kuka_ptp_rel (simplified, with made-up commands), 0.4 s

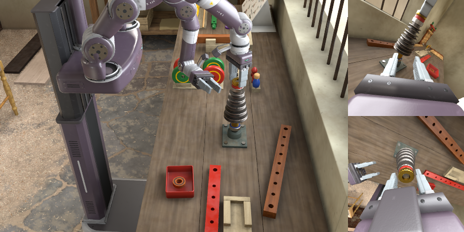R joints -14 39 22 70 0 49 -18, 532 -72 1080, 1 0 -100, 53 -85 0, 51. L joints 10 65 57 66 -65 -90 -170, 443 53 953, 58 -82 -5, -77 -56 30, 42. Torso joints 863. Base. Camera 447 -1319 1869, -10 79 -61, 99 9 -5

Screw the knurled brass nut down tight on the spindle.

R: PTP_REL {A1 -0.10, A2 0.23, A3 -0.15, A4 -0.25, A5 -0.05, A6 0.29, A7 1.08}
R: GRIP(30.1)
